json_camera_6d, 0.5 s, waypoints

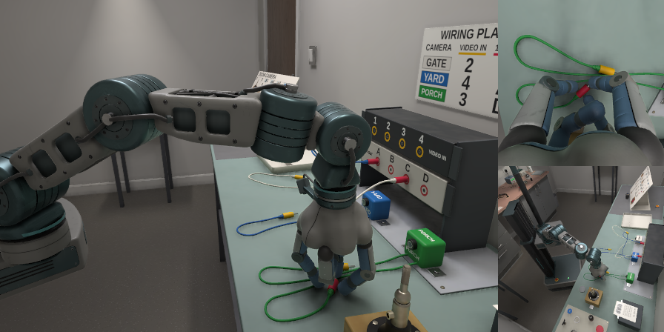R 137 191 557, 8 90 43, 90 12 -43, 21, tips 0 -20 158, 31 0 157, 0 19 157, 24 0 98. Base. Camera 393, -3 -94 -34
{"arm": {"position": [0.137, 0.191, 0.557], "rotation": [0.438, -0.416, 0.797, 0.896, 0.122, -0.428], "gripper": 0.021, "thumb": [0.000, -0.020, 0.158], "index": [0.031, 0.000, 0.157], "middle": [0.000, 0.019, 0.157], "ring": [0.024, 0.000, 0.098]}, "base": [0.000, 0.000, 0.000]}

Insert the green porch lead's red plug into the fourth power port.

{"arm": {"position": [0.146, 0.193, 0.552], "rotation": [0.461, -0.543, 0.702, 0.873, 0.138, -0.467], "gripper": 0.021, "thumb": [0.000, -0.020, 0.158], "index": [0.030, 0.000, 0.157], "middle": [0.000, 0.020, 0.157], "ring": [0.024, 0.000, 0.098]}, "base": [0.000, 0.000, 0.000]}
